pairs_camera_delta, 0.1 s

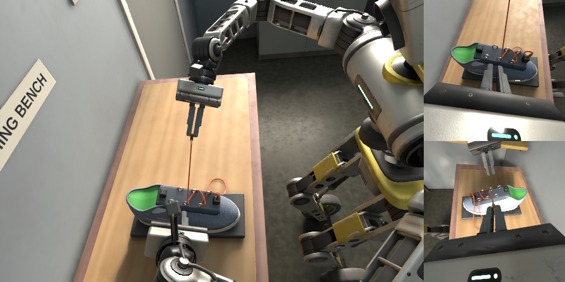R -48 -22 669, -17 99 0, -98 -17 -13, 5. L -74 170 601, -9 -21 97, 98 17 12, 9. Base. Camera 740, -13 -61 -78

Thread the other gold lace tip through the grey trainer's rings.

R: position x=+0 y=+16 z=+24 rotation rx=-3.3 ry=-0.4 rz=-0.4 grip=-5 | L: position x=+0 y=-9 z=+6 rotation rx=+1.6 ry=+0.2 rz=+0.2 grip=+1 | base forward=+0 left=+0 turn_left=+0.0
